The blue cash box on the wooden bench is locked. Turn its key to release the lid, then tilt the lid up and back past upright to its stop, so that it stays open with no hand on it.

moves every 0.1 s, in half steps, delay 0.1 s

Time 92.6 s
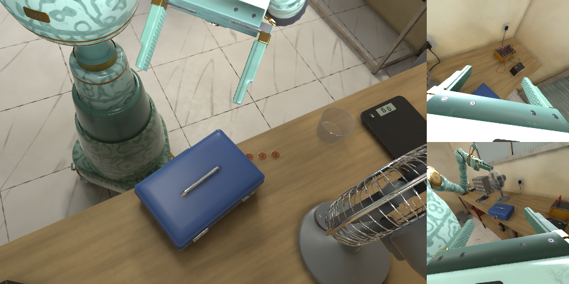C561 R381591332596521482481503402110e319615404 L498577309471554421405494531110e543606387

hold
L501516498504498497500
L502542492508492493500
L500570487512486490500
L500590487515484488500
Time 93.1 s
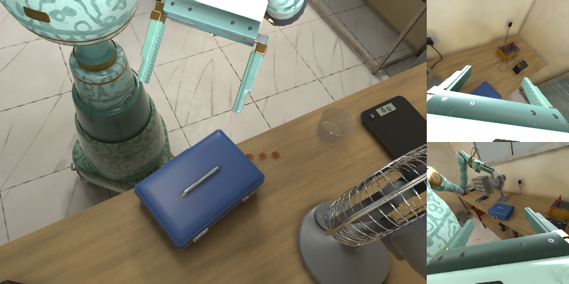C561 R381591331596521482481503402110e319615404 L499584308476558422404496527110e543606388

L498602490516480486500e485524512
L497606496514478485500e479530514
L495606502513476484500e477532515
L493606510512474486500e470536519
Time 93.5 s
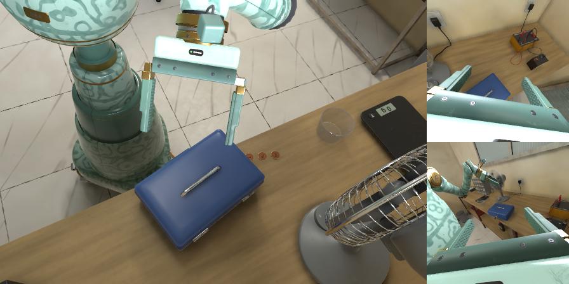C561 R381591331596521482481503402110e319615403 L498606306493568427401504513110e539611391

L491600518508472488500e463542524
L490600524504472488500e456548534
L486598531501472489500
L483594538498470490500
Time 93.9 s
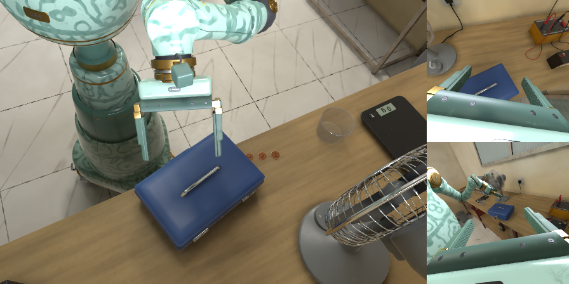C561 R381591331596521482481503402110e319615404 L496628309514571431401513493110e532620396

L481588546495470493500
L480584553492470494484
L480578557489470495500
L477574562488468496469
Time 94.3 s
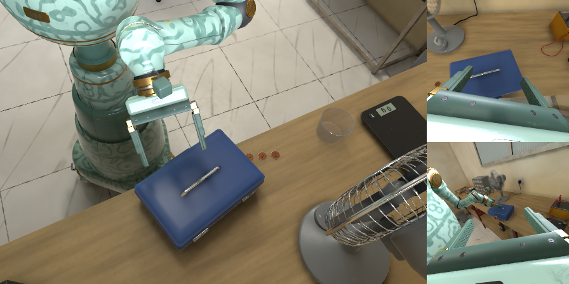C561 R381591331596521482481503402110e319615403 L492647319533567433406517470094e522628408

L476570569485468499500
L476566573484470501473
L474564577482470504500
L475562579480470508479
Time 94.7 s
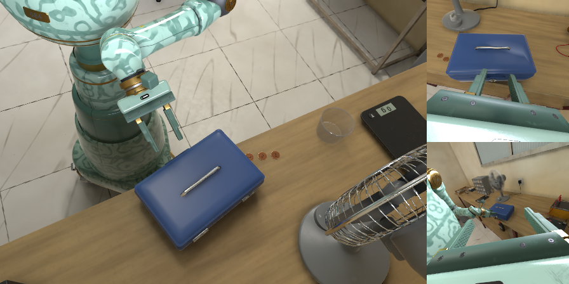C561 R381591331596521482481503402110e319615403 L487662334548559435415512448047e512631421

L482556562485478508500
L493548537491488509500
L499534515498494508500
L502516505
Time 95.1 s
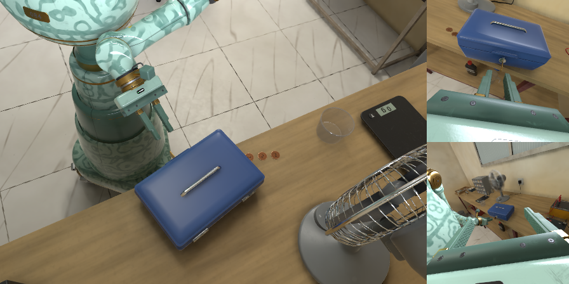C561 R381591332596521482481503402110e319615404 L484674345553556436423501437026e506630431

hold
L500500500500500500500
hold
hold
L507506481
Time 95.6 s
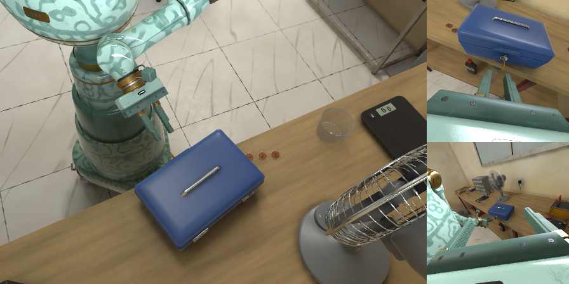C561 R381591332596521482481503402110e319615404 L484675346553557437423500436026e505630431

L515516454
L519524445
L522526457
L519518476
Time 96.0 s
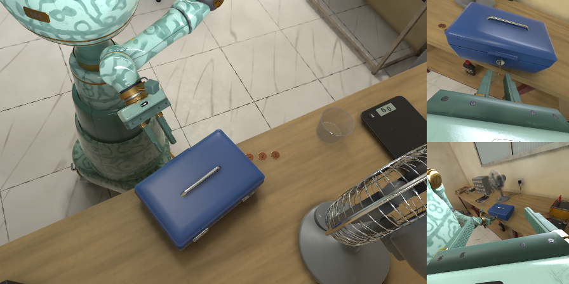C561 R381591331596521482481503402110e319615404 L486678338553557437423500436026e506633425

R501498503 L513510488
L505504496
hold
L500500500
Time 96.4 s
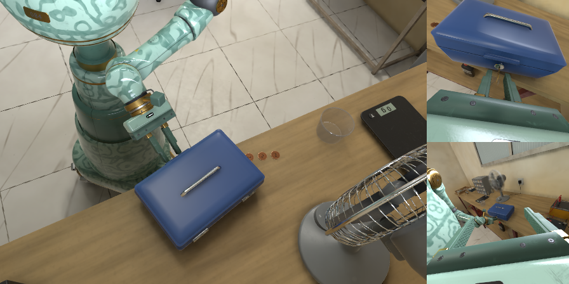C561 R381591332596521482481503402110e319615404 L489681334553557437423500436026e507633422

L500500500500500500474
hold
hold
hold
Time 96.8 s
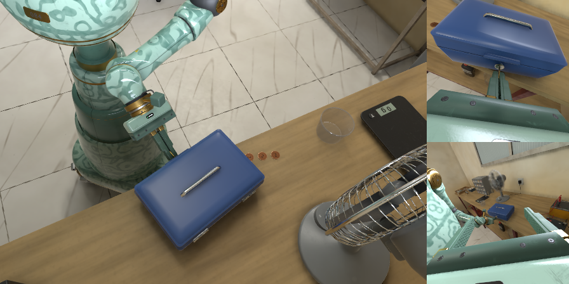C561 R381591332596521482481503402110e319615404 L489681334553557437423500436002e507633422

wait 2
L500500500514516487506
L500500500528532467500
L498500499542548452500
L498500499551558443506
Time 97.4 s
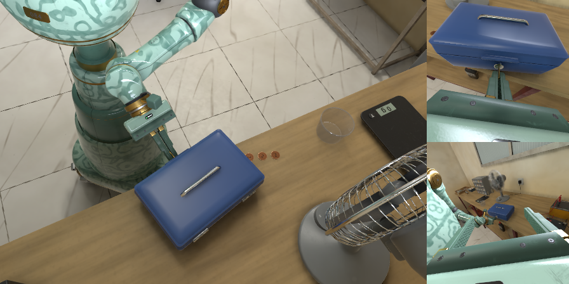C561 R381591332596521482481503402110e319615403 L489681334553557438418515444003e509633420

L496500498557566437506
L496500495558568435506
L496500495555562441506
L496502495551556445506
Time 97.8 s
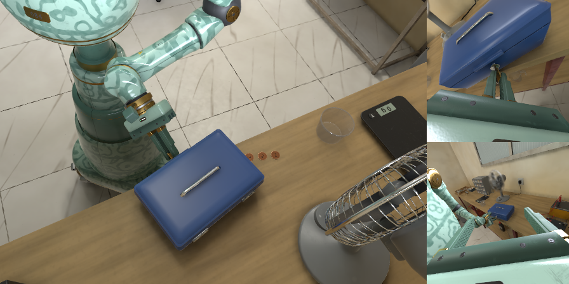C561 R381591332596521482481503402110e319615403 L490681335554557438425566495010e516631412

L496502495542546458506
L497504496532536469500
L496504498524526479500
L498504499516516486500
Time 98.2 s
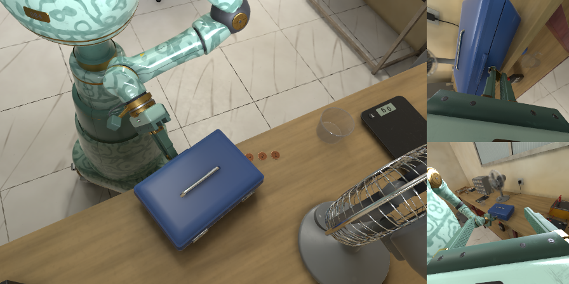C561 R381591332596521482481503402110e319615404 L489680334553556437456582537011e520629405

L498504499510508494500
hold
hold
L500500500500500500500
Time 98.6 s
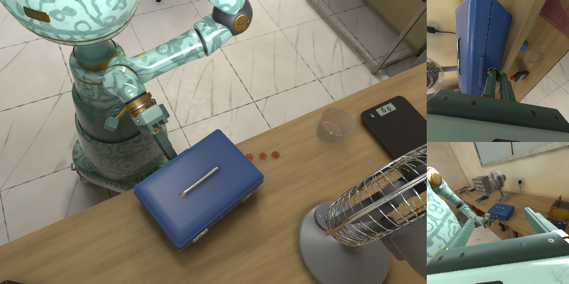C561 R381591332596521482481503402110e319615404 L489680334553556437465583545010e521629403

hold
hold
hold
L500500500503500499510
hold
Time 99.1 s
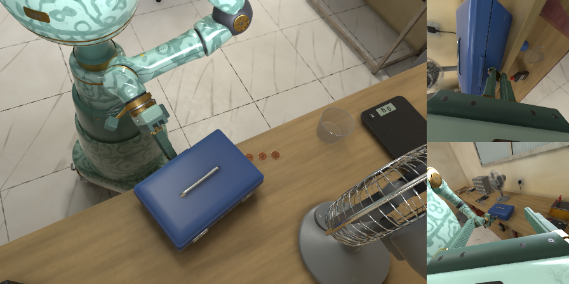C561 R381591332596521482481503402110e319615403 L489680334553556436465583544010e521629403

hold
L494494508501500503500
L485484517500500504516
L491470522498498504500
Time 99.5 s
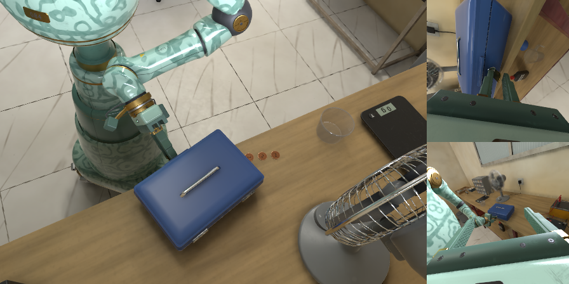C561 R381591331596521482481503402110e319615403 L489680335553557437465582545020e520629404

L505458521499498502519
L524456506
L538464488
L542480474
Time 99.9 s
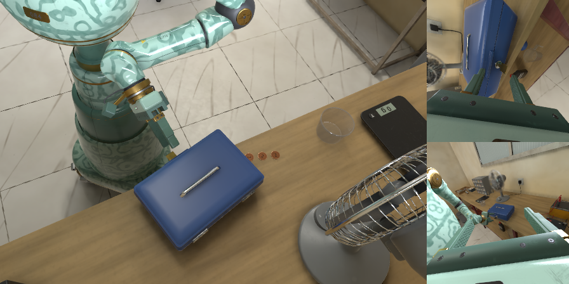C561 R381591332596521482481503402110e319615404 L489672338552558437463582544055e523627407

L539494468498500499500
L532502469
L523502476
L513500488
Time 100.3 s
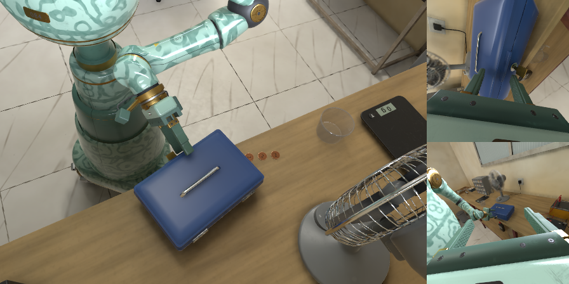C561 R381591331596521482481503402110e319615404 L498670332553557437463582544055e529623404

hold
hold
L501494498
L502488496
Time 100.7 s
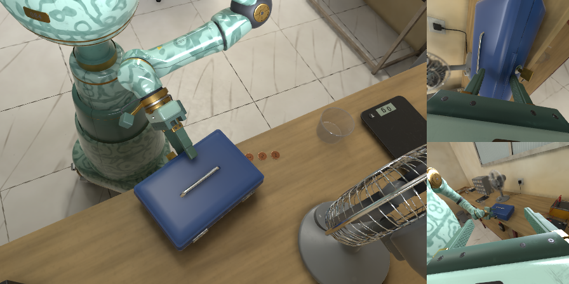C561 R381591332596521482481503402110e319615404 L499670331553557437463582544055e530622402

L502478496
L505468496
L505456494
L507446490498500499496
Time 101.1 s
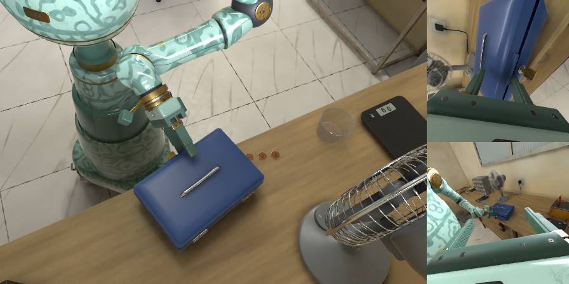C561 R381591332596521482481503402110e319615404 L499666330552558437463582544056e531621403

L512436486
L516430481498500499494
L524430474500500500500
L533432465502500501494
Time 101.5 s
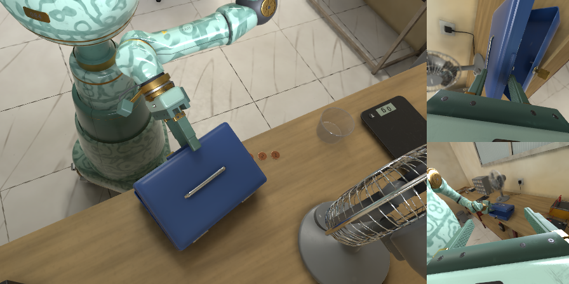C561 R381591332596521482481503402110e319615404 L501654328552558437463582544046e533619402

L542440457504500502500
L551448449504500502492
L558460444504500505500
L562468440506500505500
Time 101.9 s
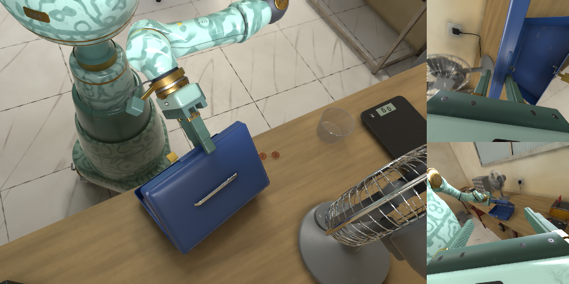C561 R381591332596521482481503402110e319615404 L509641319551561439461580546033e538614398

L561478437508502506500
L559484433508502506500e526452466
L554492438506500505500
L545500447504500505500
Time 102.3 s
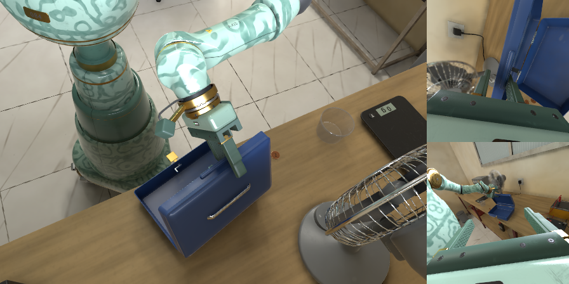C561 R381591332596521482481503402110e319615404 L522636305548566443458575551033e546602390

L530506464504500505500
L518510478504500505500e508476484
L518512478e512466481
L523510473501502503500e509472482
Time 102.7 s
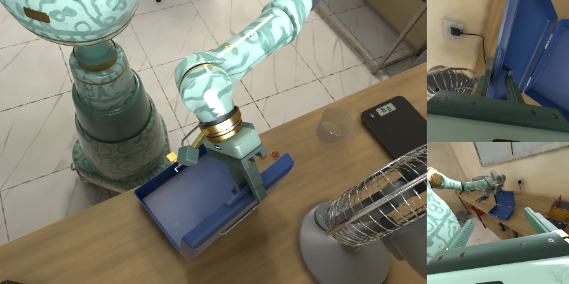C561 R381591331596521482481503402110e319615403 L530637296546570445455572553033e548597385

L521508477e506480485
L516504481e505482487
R499498502 Le502488492
L501500498500500500500
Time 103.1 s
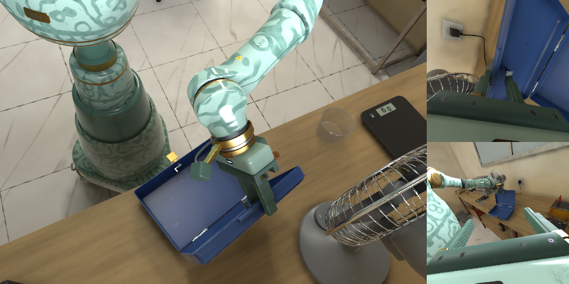C561 R381591331596521482481503402110e319615403 L534638291545571445455571554033e549592382

L499500502
hold
L499500502500500500518
L498498504
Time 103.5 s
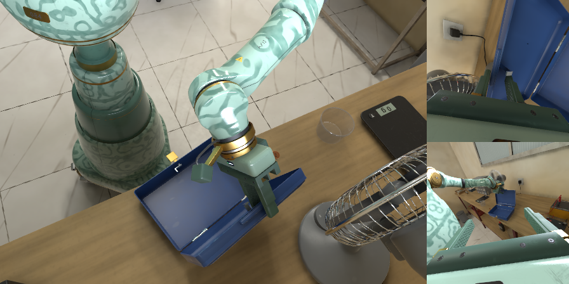C561 R381591332596521482481503402110e319615404 L534638291545571445455571554033e549591381

L495492506500500500514
L486476518
L476460528500500500540
L465444543500500500540e509480509
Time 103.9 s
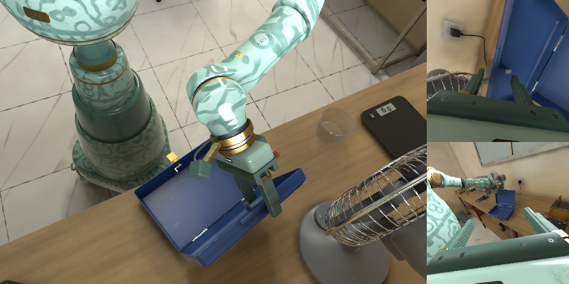C561 R381591331596521482481503402110e318615404 L533636292545571445455571554058e550590382

L457432552501500498522e507486508
L457428554
L459434549
L469448538
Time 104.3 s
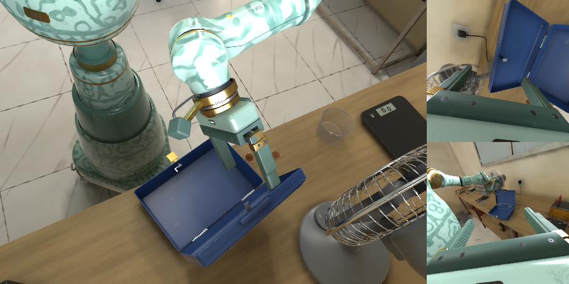C561 R381591332596521482481503402110e318615404 L525623303545570445455571554110e552587384

L481466524
L492482512
hold
hold
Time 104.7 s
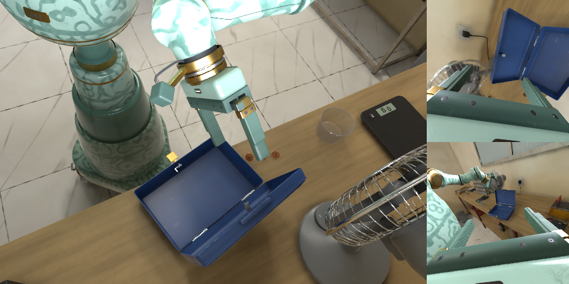C561 R381591332596521482481503402110e318615403 L520615308545571445455571554110e552584383

hold
L499500502
hold
hold
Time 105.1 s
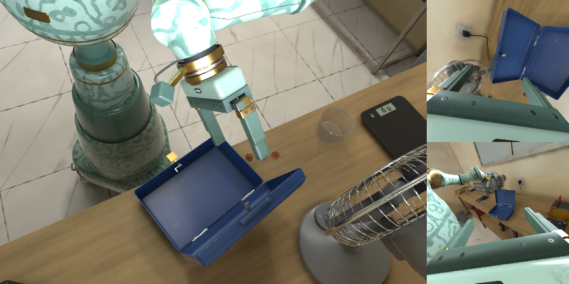C561 R381591332596521482481503402110e318615404 L520615308545571446455571554110e552583383

hold
hold
hold
hold
